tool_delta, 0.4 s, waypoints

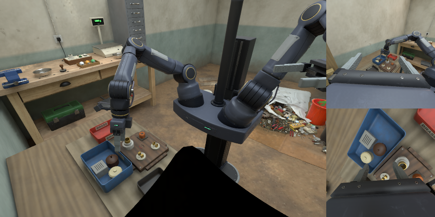R -186 475 490, -11 97 -23, 0 23 97, 70. L 324 158 400, -99 7 10, 10 7 99, 110. Base. Camera 591, -1 54 84, 100 2 0

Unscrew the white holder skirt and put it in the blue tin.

R491544496479500596500 L500500500 B500500500
